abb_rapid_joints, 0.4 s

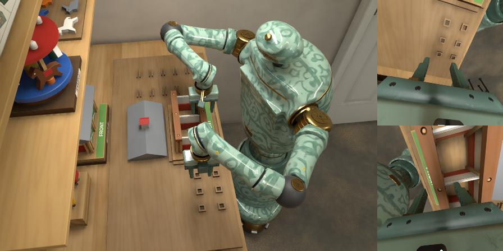R joints 113 28 -84 125 -113 114 -12, 358 -74 158, 0 -1 -100, 95 -30 0, 65. L joints 113 43 -82 99 149 -132 -1, 502 213 206, 1 1 -100, -96 29 0, 50. Torso joints 262. Base. Camera 753 693 1193, -24 -55 -80, -92 40 0
T_ROB_R: MoveAbsJ [112.7,27.7,-84.2,124.9,-112.5,114.4,-12.3], vmax, fine, tool0;
T_ROB_R: g_MoveTo 64.9;
T_ROB_L: MoveAbsJ [113.4,42.7,-82.5,98.9,149.4,-131.8,-0.5], vmax, fine, tool0;
T_ROB_L: g_MoveTo 49.9;
Set_torso [262.2];
Set_base [0.0,0.0,0.0];

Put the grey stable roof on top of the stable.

T_ROB_R: MoveAbsJ [117.7,31.3,-87.7,113.1,-111.0,116.3,-28.6], vmax, fine, tool0;
Set_base [0.1,0.0,0.0];
